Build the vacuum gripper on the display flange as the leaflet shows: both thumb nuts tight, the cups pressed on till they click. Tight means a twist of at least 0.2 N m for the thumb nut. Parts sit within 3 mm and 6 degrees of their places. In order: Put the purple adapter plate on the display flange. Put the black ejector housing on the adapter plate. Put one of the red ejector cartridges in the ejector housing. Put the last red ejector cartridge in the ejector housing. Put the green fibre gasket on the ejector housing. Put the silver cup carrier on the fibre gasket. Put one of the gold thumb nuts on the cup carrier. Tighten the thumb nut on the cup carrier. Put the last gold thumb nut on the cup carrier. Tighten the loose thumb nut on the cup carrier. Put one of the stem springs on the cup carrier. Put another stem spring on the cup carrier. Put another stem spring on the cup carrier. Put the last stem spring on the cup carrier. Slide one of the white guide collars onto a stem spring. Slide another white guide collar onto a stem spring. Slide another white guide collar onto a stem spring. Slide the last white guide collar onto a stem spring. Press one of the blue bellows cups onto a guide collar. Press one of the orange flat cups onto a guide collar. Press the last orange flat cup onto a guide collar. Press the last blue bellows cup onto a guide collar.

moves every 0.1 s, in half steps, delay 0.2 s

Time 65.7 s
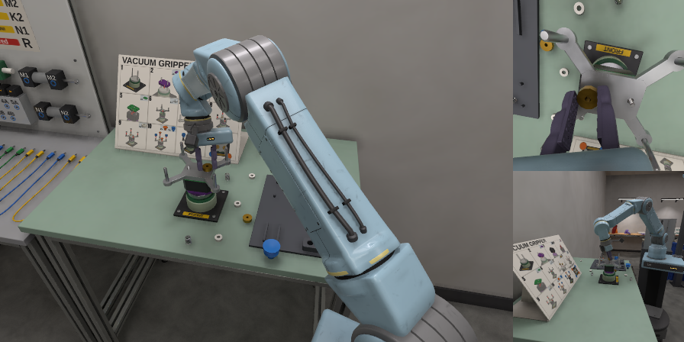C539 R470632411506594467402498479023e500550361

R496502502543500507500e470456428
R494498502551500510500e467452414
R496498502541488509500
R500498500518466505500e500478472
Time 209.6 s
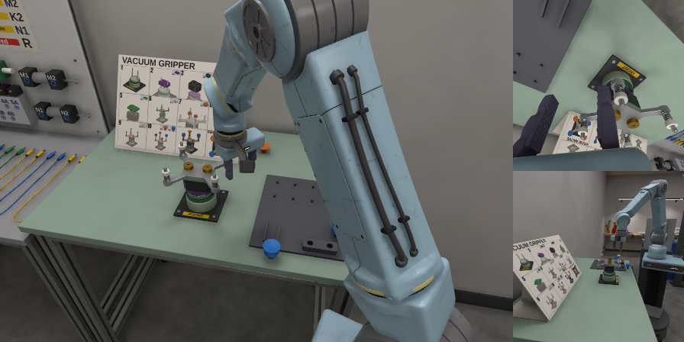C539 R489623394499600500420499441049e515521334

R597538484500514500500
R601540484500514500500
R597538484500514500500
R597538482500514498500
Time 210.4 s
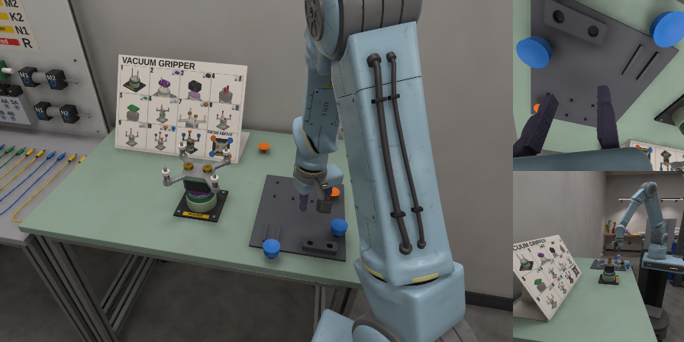C539 R534641387500600500408500461049e531521344

R536534493
R514522497
R504506500
hold
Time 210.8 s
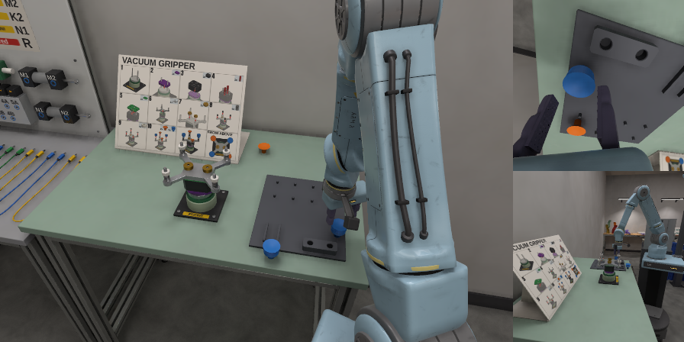C539 R548650385500600500405500468049e539524352

hold
R498504500
R498510500
R498518500498502500500
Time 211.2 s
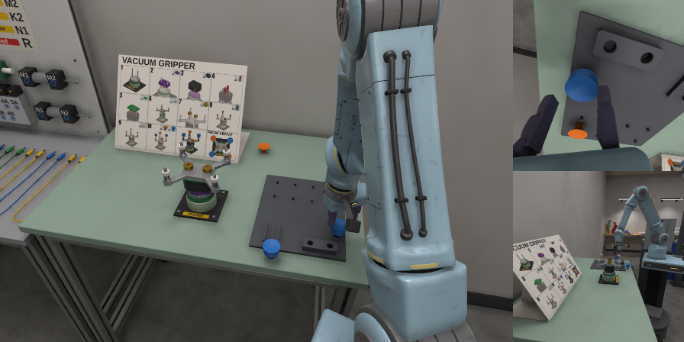C539 R549650385500600500405500468049e540524353

R500524500
R500528500
R500526500500500500493
R502516502
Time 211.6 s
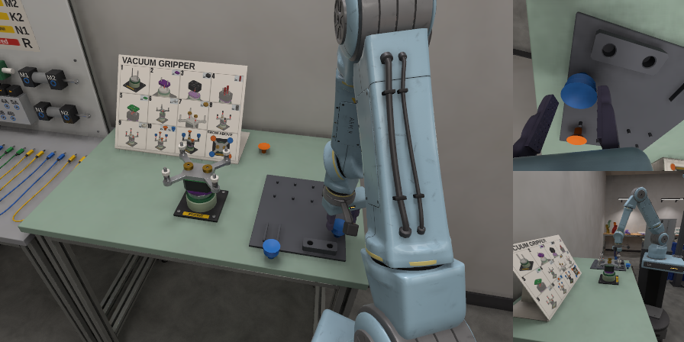C539 R548654385500600499405500468049e540527356

hold
R502500502
R500500500502500500487
R500500500
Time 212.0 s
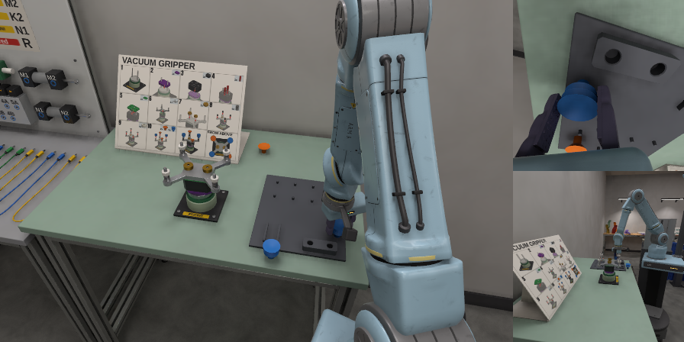C539 R549658385500600499405500468042e541529360

hold
hold
R500496500
R496480502
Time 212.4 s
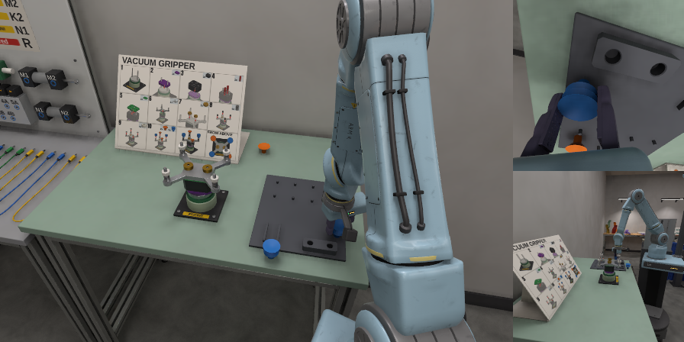C539 R549658385500600500405500468038e542529360

R488462505
R467458517
R446460530
R446470530
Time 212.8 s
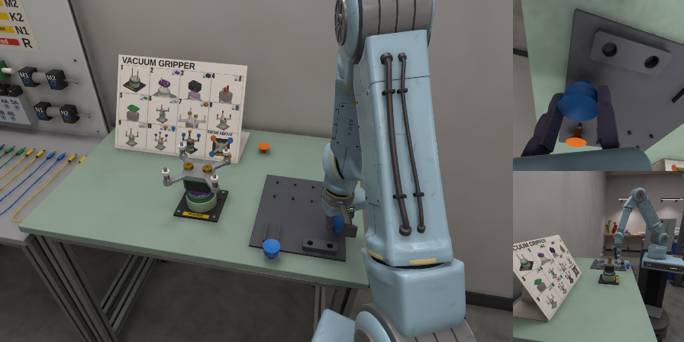C539 R548655385500600500405500469038e540526356

R460478523
R479488514
hold
hold
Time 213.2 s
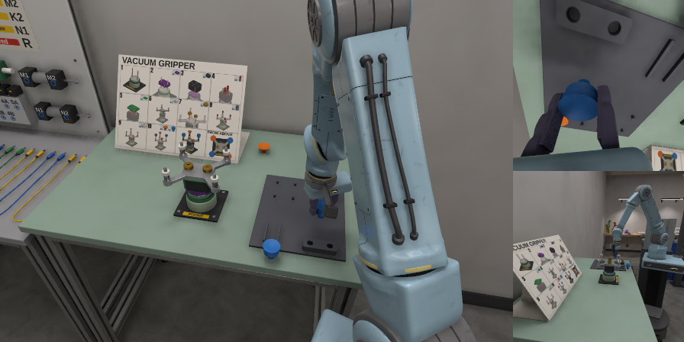C539 R538646391500600500405500468038e531525351

hold
R483492509
R463480519
R444470531
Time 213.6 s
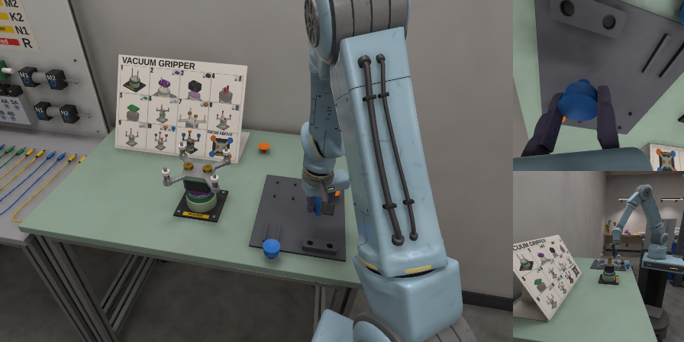C539 R537646392500600500405500468038e530525350

R431464540
R423462542
R421460545e455510488
R419456545
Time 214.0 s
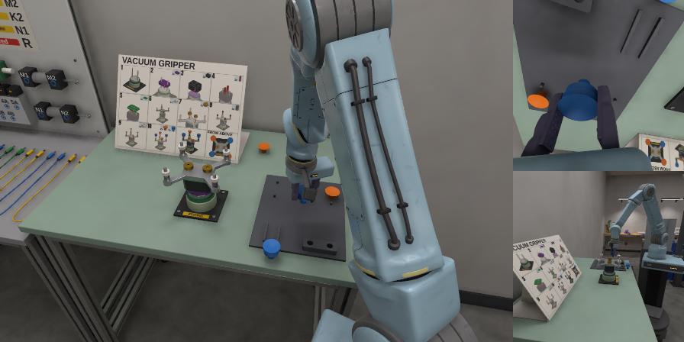C539 R528641397500600500405500468038e524525347

R419458545
R421460545500500500500
R419460545
R419458545
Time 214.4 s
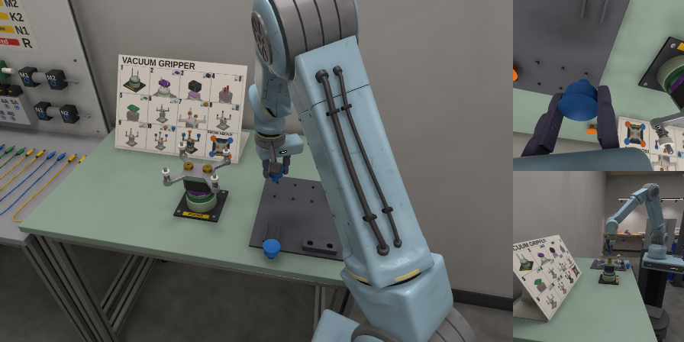C539 R508631408501600500405500468038e515527345

R421456545
R425460542
R427466540
R448488528
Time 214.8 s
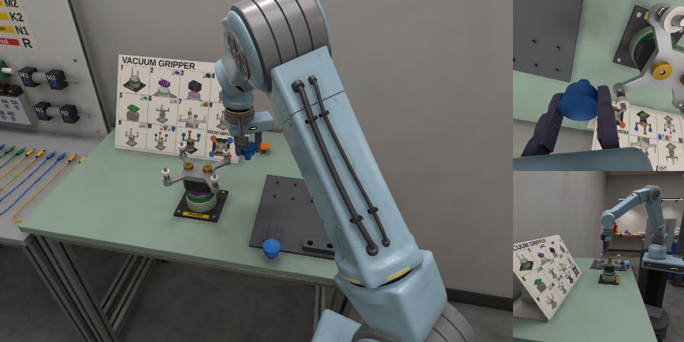C539 R493623416501600499405501468038e508532347

R471506516
R489508509
hold
R500500500
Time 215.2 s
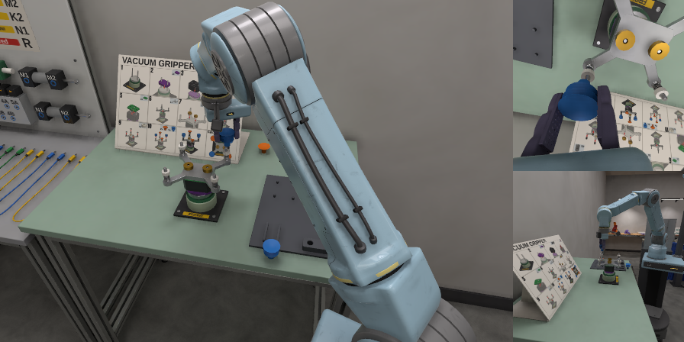C539 R479618423501600499405500468038e503538351

hold
hold
R500504498502500498500
R500510498
R498512498
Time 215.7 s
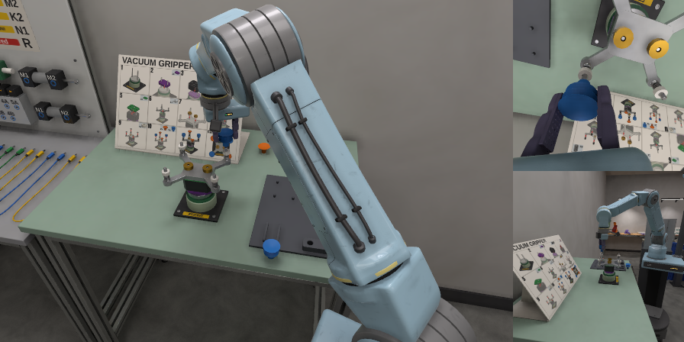C539 R479619424500600499405500468038e503538352

R500512500
R500512500
R500514500
R500512500
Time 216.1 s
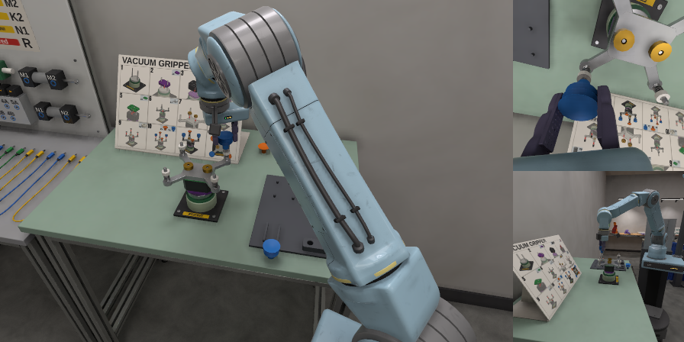C539 R479621424501600500405501468038e502539352

R500508500
R500508500
hold
R498502498
